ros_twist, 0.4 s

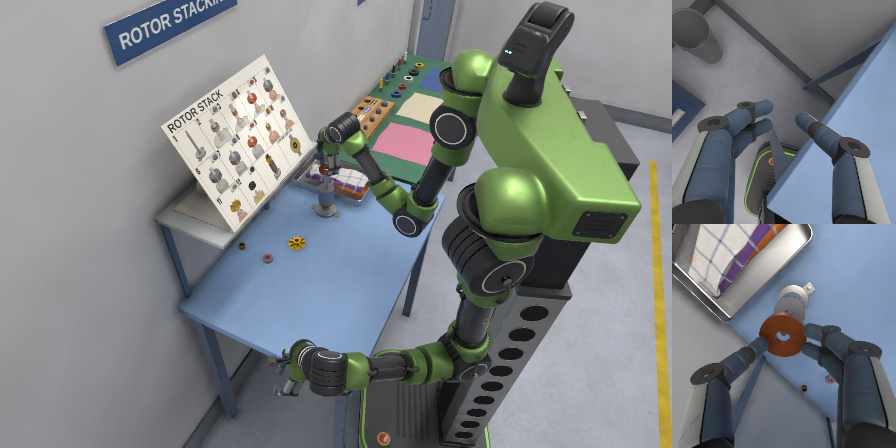R 439 -470 212, 10 -10 -99, -58 81 -14, 37, tips 0 -26 144, 12 29 146, -12 27 146. L 464 262 107, 47 0 -88, 23 -97 12, 24, tips 0 21 146, 12 -20 147, -12 -20 146. Base. Camera 303 767 1153, 6 -71 -70, -99 -10 2

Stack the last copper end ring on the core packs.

right_twist: {linear: {x: 0.001, y: -0.001, z: -0.021}, angular: {x: 0.02, y: 0.01, z: 0.00}}
right_gripper: {position: 0.022}
right_thumb: {thumb_x: 0.000, thumb_y: 0.000, thumb_z: 0.000}
right_index: {index_x: 0.000, index_y: 0.000, index_z: 0.000}
right_middle: {middle_x: 0.000, middle_y: 0.000, middle_z: 0.000}
left_twist: {linear: {x: 0.000, y: 0.000, z: 0.000}, angular: {x: 0.00, y: 0.00, z: 0.00}}
left_gripper: {position: 0.024}
left_thumb: {thumb_x: 0.000, thumb_y: 0.000, thumb_z: 0.000}
left_index: {index_x: 0.000, index_y: 0.000, index_z: 0.000}
left_middle: {middle_x: 0.000, middle_y: 0.000, middle_z: 0.000}
cmd_vel: {linear: {x: 0.000, y: 0.000}, angular: {z: 0.000}}
